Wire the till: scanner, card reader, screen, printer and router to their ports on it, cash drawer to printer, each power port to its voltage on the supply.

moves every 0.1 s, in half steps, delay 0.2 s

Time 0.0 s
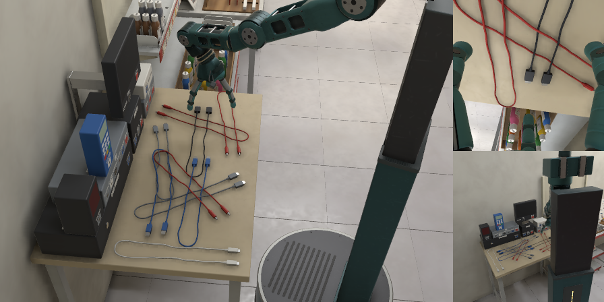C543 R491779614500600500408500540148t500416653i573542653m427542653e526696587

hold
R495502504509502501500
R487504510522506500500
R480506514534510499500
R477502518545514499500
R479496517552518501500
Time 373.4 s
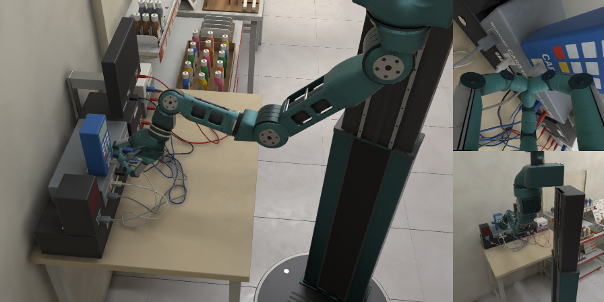C543 R432756511427568511474458587000t500491637i506503636m492504638e532717505

R484500502
R494502500
R498504501
R502504499
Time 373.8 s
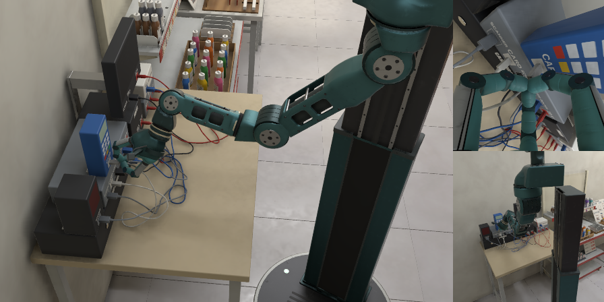C543 R432756511427567511474457587000t500491638i506503636m492504638e532717505

hold
hold
Rt500517486i481489482m524486477
Rt500515488i484491485m522488480
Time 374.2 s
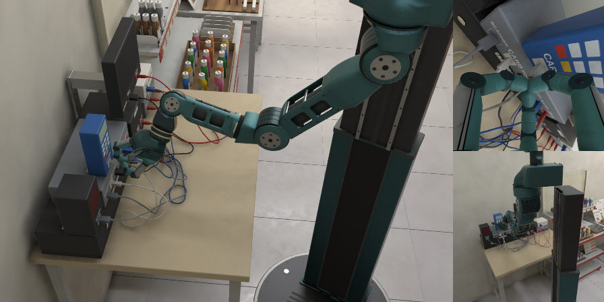C543 R432756511426566511474457587000t500491638i506503636m493504639e534719505

hold
Rt500515487
hold
hold
hold
R499498498
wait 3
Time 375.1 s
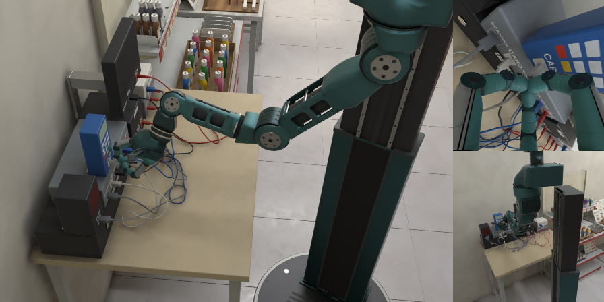C543 R432756511426567511474457587000t500491638i506503636m493504639e534719505

Rt500513489i486492486m519489482
R502500499t500504493i495497493m509495490
Rt500494498i506503499m496502496
Rt500490499i510506500m492505498
Rt500490500m491505499
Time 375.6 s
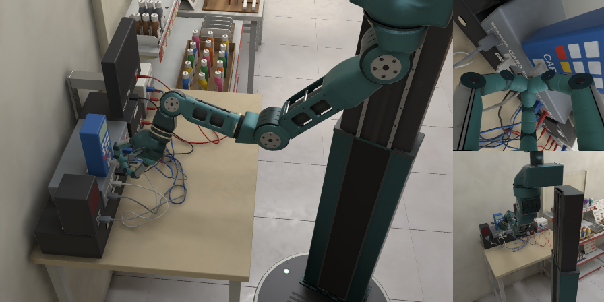C543 R432756511426566511474457587000t500491638i506503636m493504638e534719505

Rt500495501m494504502
Rt500499500m497501501
hold
R500500500
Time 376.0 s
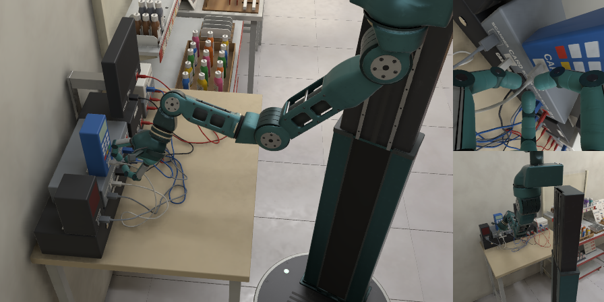C543 R432756511426566511474457587019t500481636i515509636m485509636e534719505

R502500499
R504498500
R506498500
R506496500
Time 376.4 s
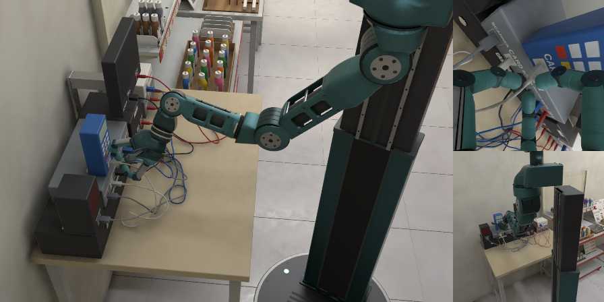C543 R432756511426566511474457587020t500481636i516509636m484509637e534719505

R508492499
R514482499
R525472497
R534462504496500501500
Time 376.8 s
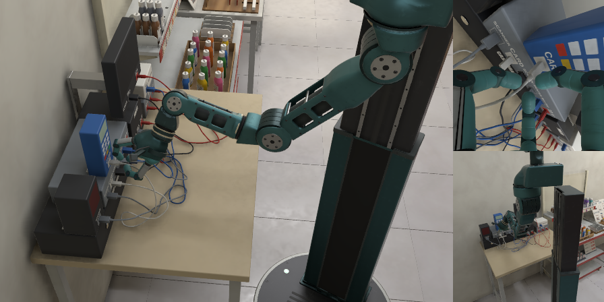C543 R434755510426566511474457587020t500481636i516509636m484509637e535720505

R542460518488500503500
R550456534481500506500t500495500i505503500m495503500
R556458549473498509500t500489501i510506501m490506500
R561456560470498512500t500485503i514508504m486508504
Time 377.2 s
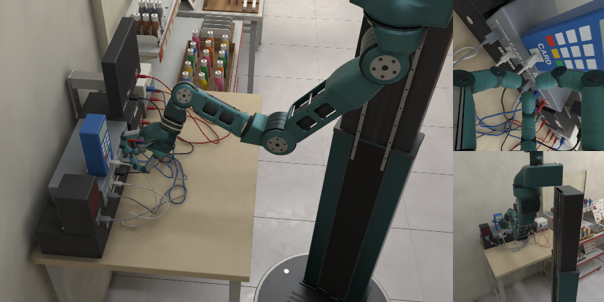C543 R440748511425566509475460588020t500481636i516509636m484509637e539723506

R565456566469498515500t500486508i515509511m485509511
R568456568470500516500t500485514i516509515m484509515
R568458568469500519500t500484512i516509511m484509511
R565460566472502522500t500487506i511506505m489506505
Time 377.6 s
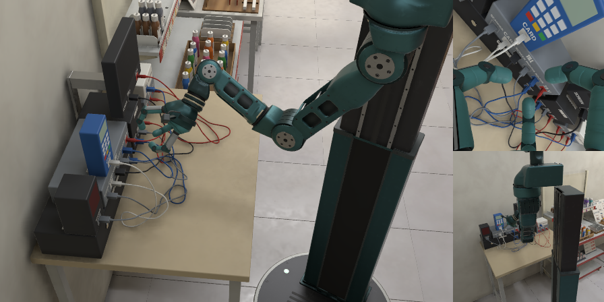C543 R453739522420560495476476594051t500466640i529517641m471517641e548726513

R561464562474502521500t500492502
R554468554478504520500
R543476543483504516500t500497500
R528484527489504511500
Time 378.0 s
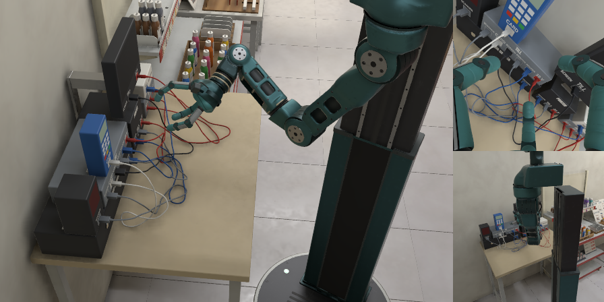C543 R466730535412546485479492598086t500450652i545526652m455526652e558729520

R512492513
hold
hold
hold
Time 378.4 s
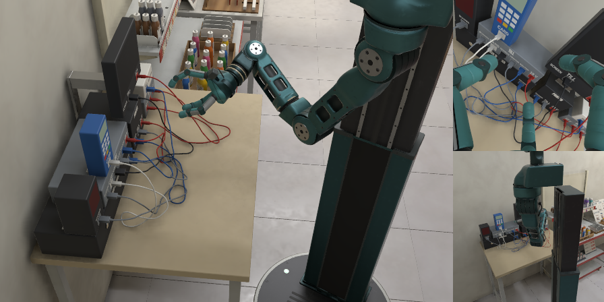C543 R473726542409537483482499598089t500447652i545526652m454526652e562730522

hold
hold
hold
hold
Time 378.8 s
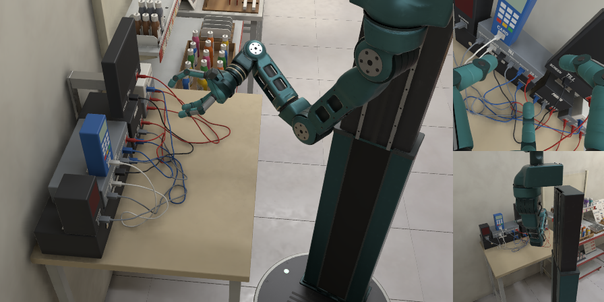C543 R473726542409537484482499598089t500447652i545526652m454526652e562730522

hold
hold
hold
hold
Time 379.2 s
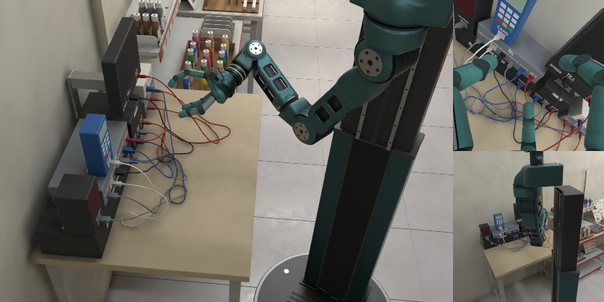C543 R473726541409537484482499598089t500447652i545526652m454526652e562730522

hold
hold
hold
hold
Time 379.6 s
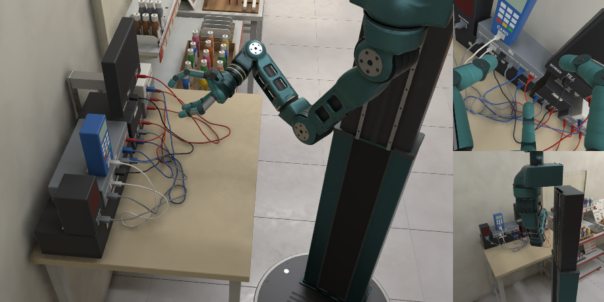C543 R473726541409537484482499598089t500447652i545526652m454526652e562730522

done
